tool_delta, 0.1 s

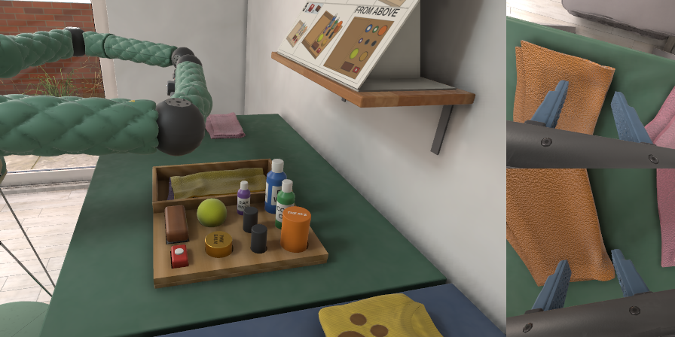R -222 426 1176, -10 99 -3, 96 10 26, 52. L -271 426 1347, -10 99 -3, 96 10 25, 55. Base. Camera 460, 2 44 90, 100 -4 0

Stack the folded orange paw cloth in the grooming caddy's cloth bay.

R499500500 L499500500 B500500500
